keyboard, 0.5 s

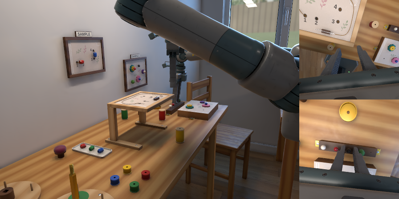R 139 328 1225, -9 99 5, 49 0 87, 25. L 93 167 907, 0 100 0, 11 0 99, 51. Base. Camera 380, -1 25 97, 100 3 0

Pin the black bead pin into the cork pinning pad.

R> f1 s1 x25
